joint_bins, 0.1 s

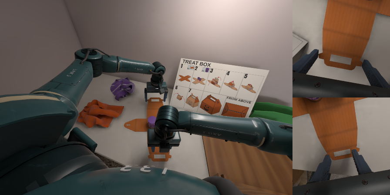R joints 82 -3 -100 102 -101 83 -107, 289 99 54, 1 1 -100, 56 -83 0, 51. L joints 90 42 -107 78 -87 73 -110, 540 268 53, 1 1 -100, -55 83 0, 105. Torso joints 336. Base. Camera 99 46 511, 62 41 -67, 55 -84 0

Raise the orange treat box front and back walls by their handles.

128 128 128 128 128 128 128 111 128 128 128 128 128 128 128 232 128 128 128 128
